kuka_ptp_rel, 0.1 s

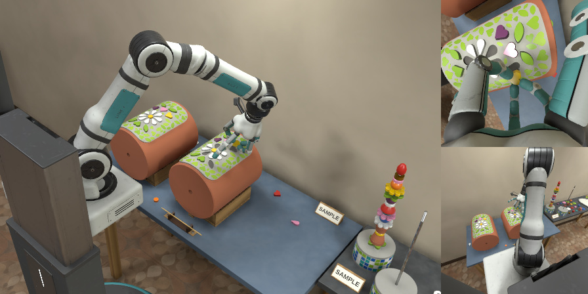R joints 27 28 97 20 67 39, 549 -161 257, -2 36 -93, 25 -90 -35, 18, tips 0 -17 133, 110 -36 131, 10 14 133, -10 14 133, -109 -35 132. Torso joints 649. Base. Camera -557 -982 1298, 62 50 -61, 65 -76 4

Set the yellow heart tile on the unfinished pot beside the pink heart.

PTP_REL {A1 -0.14, A2 0.14, A3 0.26, A4 0.09, A5 -0.42, A6 -0.03}
GRIP(3.6)
